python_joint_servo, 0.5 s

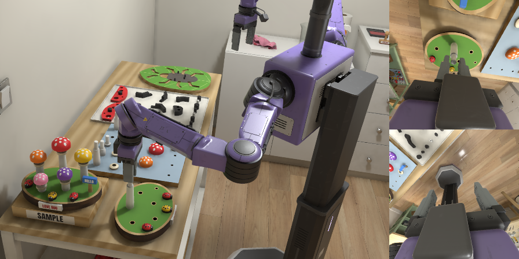R joints 149 43 58 115 99 103 -154, 396 -150 359, 0 0 -100, 0 -100 0, 94. L joints 108 118 75 112 -59 -115 63, 297 575 155, 0 0 -100, 49 -87 0, 24. Torso joints 820. Camera -463 1342 983, 49 -70 -52, -79 -61 8
right.servo_j([2.592, 0.748, 1.009, 2.013, 1.724, 1.805, -2.681])
right.gripper.move(0.094)
left.servo_j([1.891, 2.062, 1.306, 1.958, -1.032, -2.015, 1.091])
left.gripper.move(0.024)
torso.move(0.820)

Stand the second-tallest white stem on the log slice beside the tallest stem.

right.servo_j([2.591, 0.747, 1.009, 2.013, 1.724, 1.805, -2.682])
left.servo_j([1.853, 1.760, 1.348, 1.818, -0.943, -2.006, 1.239])
